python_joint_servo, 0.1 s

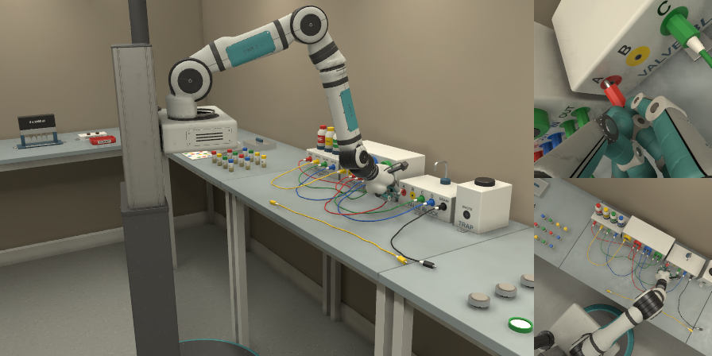R joints 10 61 105 -40 -40 -151, 702 -3 51, 73 30 -62, -66 6 -75, 18, tips 0 29 94, 11 2 147, -2 -8 132, 7 -11 112, -9 2 146. Torso joints 767. Base. Camera -125 -1476 578, 25 93 -27, 96 -27 -3
arm.servo_j([0.169, 1.069, 1.824, -0.699, -0.705, -2.632])
arm.gripper.move(0.018)
arm.move_thumb(0.000, 0.029, 0.094)
arm.move_index(0.011, 0.002, 0.147)
arm.move_middle(-0.002, -0.008, 0.132)
arm.move_ring(0.007, -0.011, 0.112)
arm.move_little(-0.009, 0.002, 0.146)
torso.move(0.767)
base.move(0.000, 0.000, 0.000)

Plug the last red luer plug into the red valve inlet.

arm.servo_j([0.174, 1.090, 1.812, -0.682, -0.763, -2.656])
arm.gripper.move(0.020)
arm.move_thumb(0.000, 0.028, 0.100)
arm.move_index(0.007, -0.003, 0.146)
arm.move_middle(-0.004, -0.010, 0.131)
arm.move_ring(0.010, -0.014, 0.106)
arm.move_little(-0.007, -0.005, 0.147)
